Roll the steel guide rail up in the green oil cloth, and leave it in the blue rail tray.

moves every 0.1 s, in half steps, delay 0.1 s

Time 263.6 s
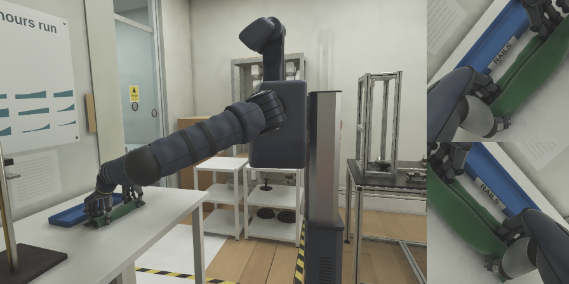C508 R415599526497600502401497517024t515523625i521565626m504560626r487557622l472556609e493534580 L399599490498600501575502434023t516475625i521435626m504440626r487443622l472442609e460533408

Rt501520495i499489497m501495497r500497500l500501500
Rt503536488i499481494m501491495
Rt505547479i499475490m501488493 Lt503456479m500515494r500502500
Li498526490l500501500
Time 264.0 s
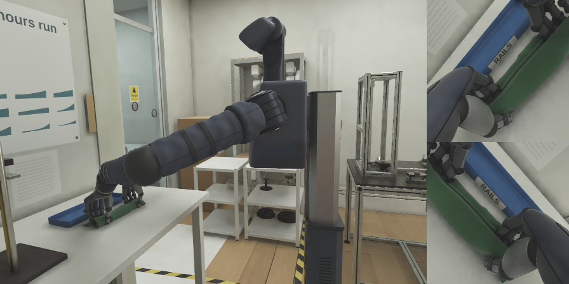C508 R415599526497600502401497517022t516525625i522564626m504560626r487554622l472556609e493534580 L399599490498600501575502434022t518473625i522434626m505439626r487443622l473443609e460533408

Rt503545479i497473489m501486494l500499500 Lm500516493r501503500
Rr500499500 Lt501456479i499527490m501516493l500502500
Rt500544479i490471489m500486494r500498500l500498500
Rt499545478m500486494r500498500l500498500 Lr500502499
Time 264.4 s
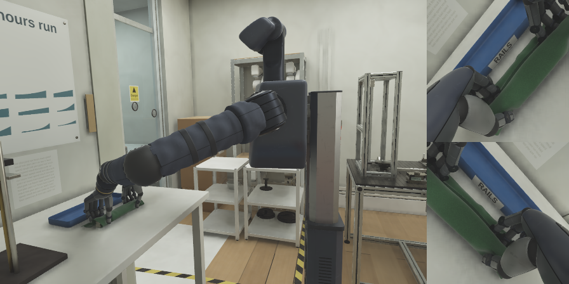C508 R415599527497600502402497518020t522527625i533566627m505557625r487553622l472555609e493534580 L399599489498600500575502434019t523472625i520436626m504440626r488445622l473444609e460533407

Rt499545478i486469488r500498500l501498500 Lt498455478m501515493l500501500
Ri485464488m501494498r500498500l501498500
Ri486461487r500498500l500498500 Lr500501500
Ri491458485m500497499r500498500l500498500 Li499526489
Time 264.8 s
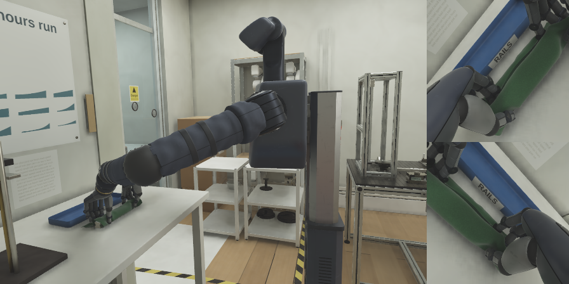C508 R415599526497600502402496518006t521540622i524576629m505546621r487551622l473553609e493534580 L399599489498600500575501434019t525472625i521435626m505441626r488447621l473445609e460533407

Rt500533482i497455485m500496499r500498500l500498500 Li499527489m499515493
Ll500501500
Ri497454485r500498500l500498500 Lm500515493r500501500
Rt501536480m500497499 Lt495455478i496528489m502515493
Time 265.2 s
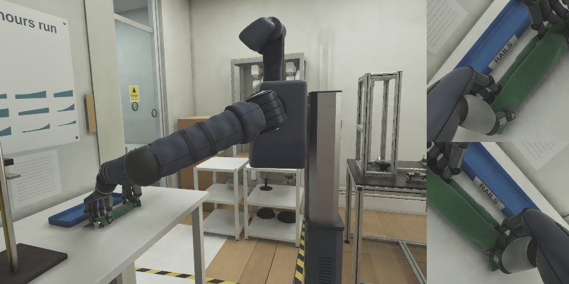C508 R415599526497600502402496517004t520540623i522574629m504543621r487548622l473550609e493534580 L399599489498600500575501434018t526471625i524435627m503443626r488447622l473446609e460533408

hold
Ri498455484
Rt502537479i498454484m501497499 Lt495455478r500502500l500501500
hold
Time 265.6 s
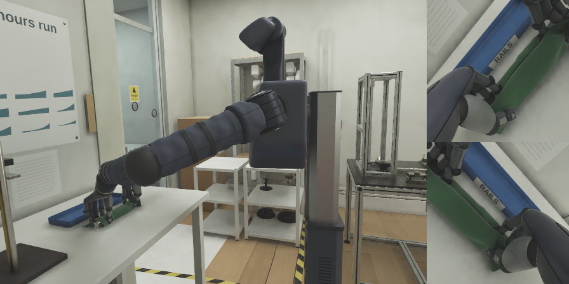C508 R415599526496600502402496517003t519540623i521575629m504543621r487547622l472549609e493534580 L398599489498600500575502434018t527471625i525434627m504443626r487448622l473446609e460533408

hold
Rm501496498
hold
Lm501515493
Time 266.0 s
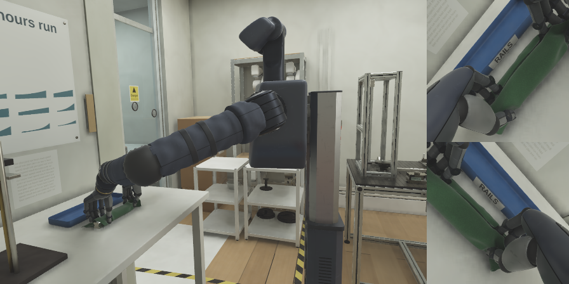C508 R415599526496600502402496517004t520540623i522574629m505543622r487547622l472549609e493534580 L398599489498600500575502434018t526472625i525435627m504443626r487448622l473447609e460533408

hold
Lt496454477i495528488
hold
Li497529488
hold
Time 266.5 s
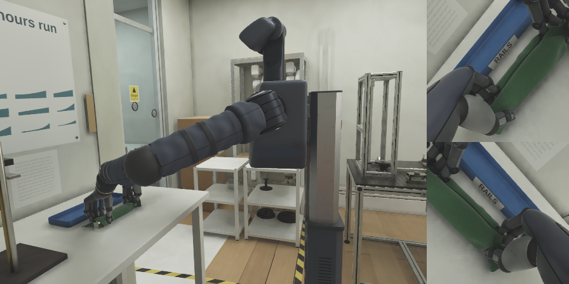C508 R415599526496600502402496517003t522539624i522573629m506541621r487547622l472549609e494534581 L399599489498600500575502434018t525472625i519436626m502443627r487448623l473447609e460533407

hold
hold
hold
hold
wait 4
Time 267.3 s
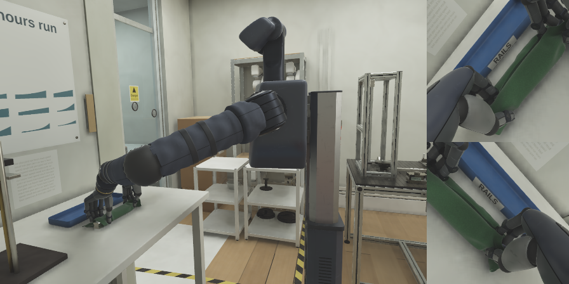C508 R415599526496600502402496517003t522539624i522573629m506540621r487547622l472549609e494534581 L399599490498600500574502433017t524472625i516437626m502443627r487448623l473447609e460533407

R501506496
hold
hold
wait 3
Rt500536480i497463488m499499499r500501500l500501500 Lt500457480i503525490m502514493r500500499l499499500
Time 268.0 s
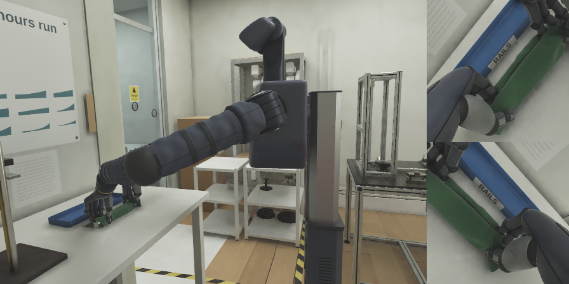C508 R415599526496600502402496517003t522539624i522573629m506540621r487547622l472549609e494534581 L399599490498600500574502433017t524472625i516437626m502443627r487448623l473447609e460533407

Rt496519491i498474493m499510502r499511501l496510502 Lt497473490i503515495m501502497r500492500l498491502
Rt494492500i498493496m499524505r499522501l498523502 Lt492498498i505496499m502488499r500480501l499480501
Rt494477501i497503496m499533505r500523500l500525500 Lt491511500i505487500m501481499r500477500l500478500
Rt495476500i499506496m500527502 Lt490514499i504487499m502483499r501485499l501487499
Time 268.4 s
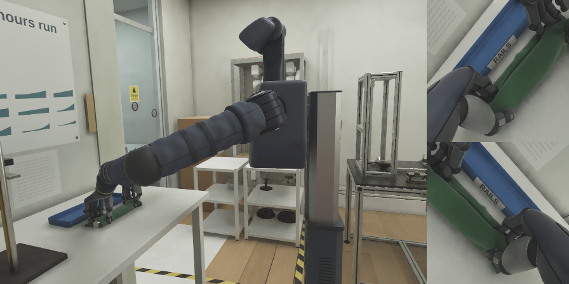C508 R415599526497600502402496517015t519534624i522572627m504556624r486563623l470566611e494534580 L399599490498600501575501433023t521472624i519433625m503436625r487434623l471433611e460533408

Ri499508498m501522500r501510499l502508499 Lt495513500i503489500m501490500r500493499l501491499
Rt498490500m501515499r501506499l501505499 Lt499505500i501497500m501497500r500497499
Rt499495500i500500501l501503499 Lt501500500
Ri500498501m500497501r500502500
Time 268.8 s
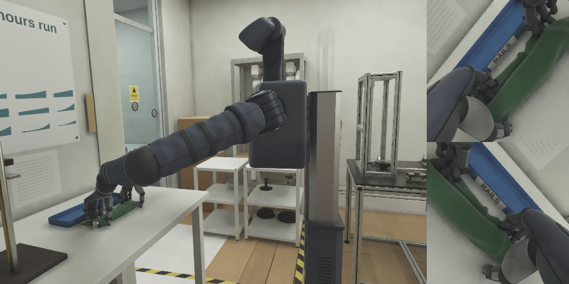C508 R415600526497600502401497517054t514513624i521579624m505584624r488577622l472579610e493534580 L399599490498600501575502434048t514485624i522422625m504422625r487423622l472420609e460533408

Rt500499500m500493501
Rt500501500
hold
Rt500502501m499499500 L500496500
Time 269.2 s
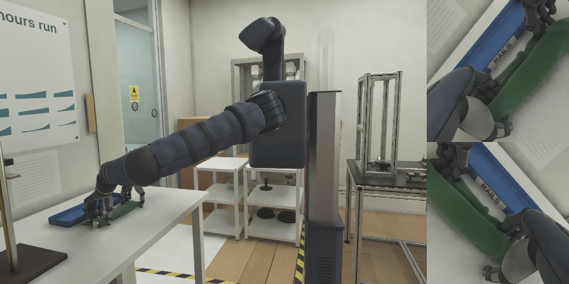C508 R415600526497600502401497517051t514512624i521577625m505579625r488578622l472580609e493534580 L399599490498600501575502434047t515484624i521422625m504422625r487422621l472420609e460533408

Rt500503501 L500490500
R500498500t501503501m500499500 L500480498
R500492500t501504500 L500472498
R498482500498500500500 L501468494498500498500
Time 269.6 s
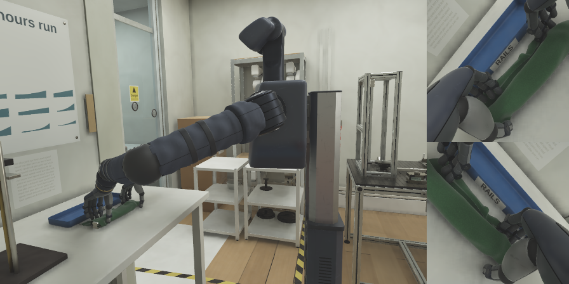C508 R415599526497600502401497517048t515515625i521577625m504578625r488578622l472580609e493534580 L399596490498600501575502434047t515484624i521422625m504422625r487422621l472420609e460532407

R498474502 L501468484
R500470502498500498500 L501474467
R500470502 L500486451
R498472500498500498500 L500494441
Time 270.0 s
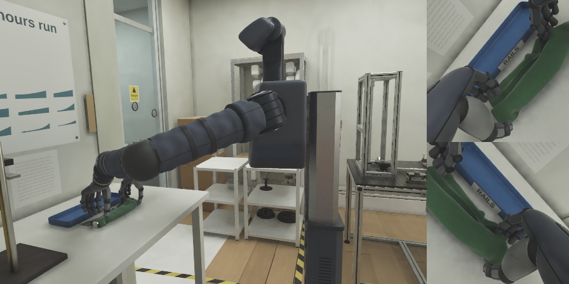C508 R415594526498600501401498517046t515517625i521577625m504577625r488578622l472580609e493532581 L399590485499600500575500434047t515484624i521422625m504422625r487422621l472420609e460529403

R498476500 L499500436
R498482500500500498500 L497500442
L499500453
R500498500 L501500465
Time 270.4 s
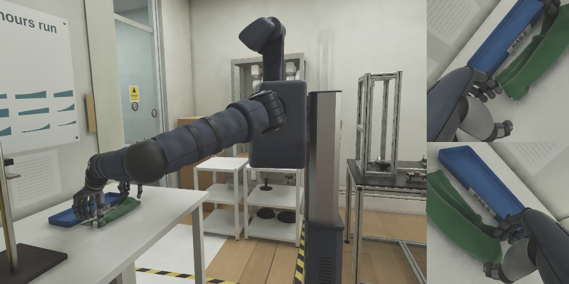C508 R414589526500600500401500517046t515517625i521577625m504577625r488578622l472580609e493530582 L398590472499600500575501434047t515484624i521422625m504422625r487422621l472420609e465528394

Re500492502
L501500496
hold
hold
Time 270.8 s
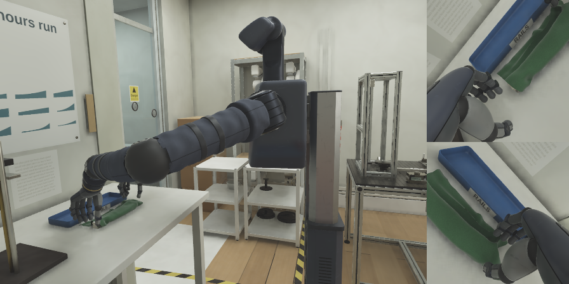C508 R414589526500600500401500517046t515517625i521577625m504577625r488578622l472580609e492529582 L399590469500600500575500434047t515484624i521422625m504422625r487422621l472420609e466527392

R493506482 L500512502
R486514467 L499522504
R484524466498500498500 L499528504
R488532477 L500528502e496504507
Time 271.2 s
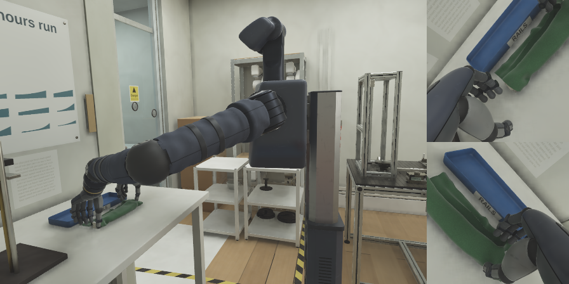C508 R412591521500600500401500516046t515517625i521577625m504577625r488578622l472580609e491530578 L398593469499600500575500434047t515484624i521422625m504422625r487422621l472420609e466528392

R494534491498500498500 L502524502
R498532498 L501516506
R502524502 L503512507
R500516500 L505506507
